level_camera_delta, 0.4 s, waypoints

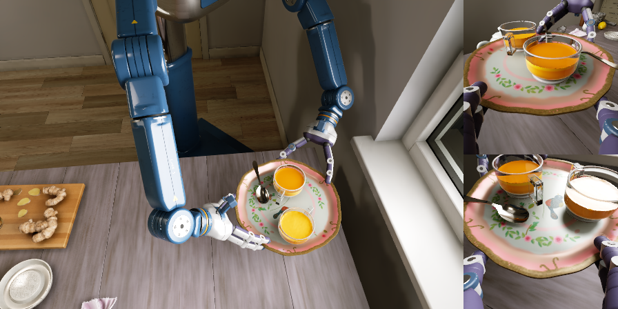R 38 715 343, 68 64 35, 48 -4 -87, 126, tips 0 -76 145, 12 74 147, -12 75 146. L 206 713 499, -46 43 -78, -84 6 53, 126, tips 0 75 145, 12 -74 147, -12 -73 147. Camera 880, 0 79 61, 100 0 0

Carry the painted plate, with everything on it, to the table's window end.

R500540500499498499492t500500500i500500500m500494503 L500540500500501500491t500498501m500508503
